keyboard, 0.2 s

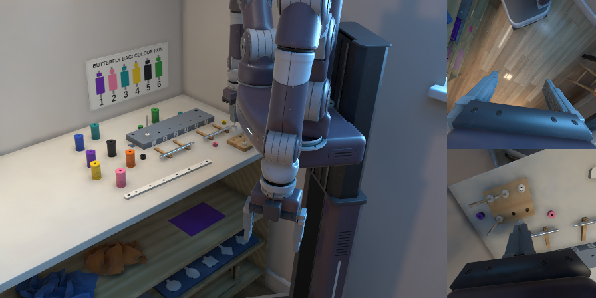R 72 808 1714, 0 100 1, -77 1 -64, 4. L 126 665 824, 0 100 1, 95 0 -31, 94. Base. Camera 1704, 2 48 88, 100 -4 0

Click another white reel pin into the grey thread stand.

R> a46 r7 q3 x4 L> s1
